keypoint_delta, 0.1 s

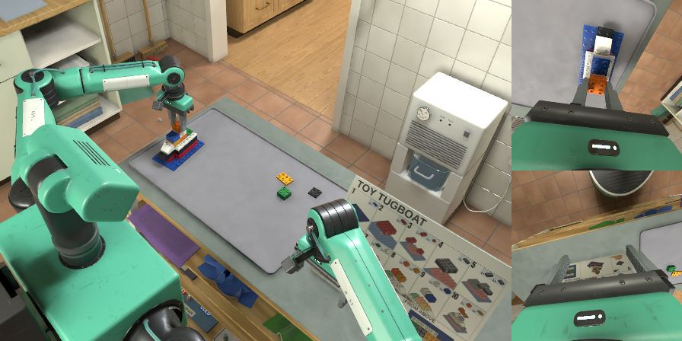R 145 903 541, 0 100 0, -69 0 72, 110. L -242 1043 1208, 0 100 0, -82 0 57, 31. Base. Camera 1158, 1 72 69, 100 -1 0

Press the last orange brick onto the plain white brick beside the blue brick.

R500500500500500500500499500 L500499500488500508512500492 B500500500
